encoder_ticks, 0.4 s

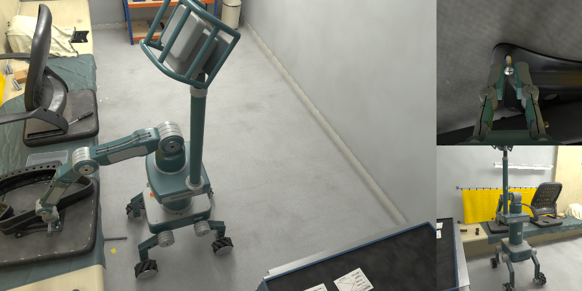R joints -1 91 52 1 34 91, 637 15 101, 5 1 -100, 100 0 5, 10. Base. Camera 170 864 1569, -27 -60 -75, -94 32 9
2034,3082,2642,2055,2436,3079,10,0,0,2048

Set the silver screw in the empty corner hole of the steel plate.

2033,3093,2629,2055,2438,3080,7,0,0,2048
